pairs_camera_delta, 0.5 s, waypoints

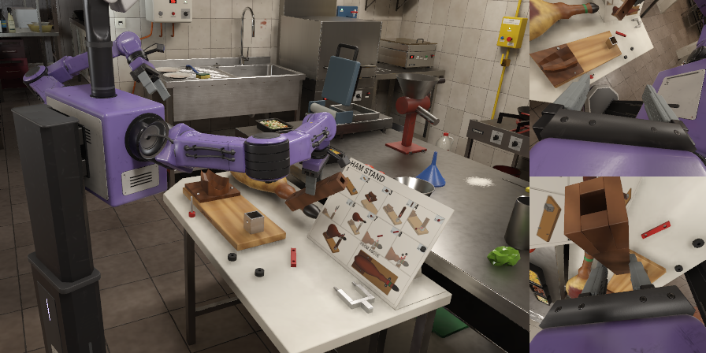R 146 27 1392, 0 76 65, -43 58 -69, 39. L -356 -281 1565, 54 83 -16, -22 -4 -97, 94. Base. Camera 774, 4 -92 -38

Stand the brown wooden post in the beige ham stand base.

R: position x=-5 y=-19 z=+4 rotation rx=-1.7 ry=-1.6 rz=-6.5 grip=-10 | L: position x=+0 y=+0 z=-1 | base forward=+0 left=+0 turn_left=+0.0
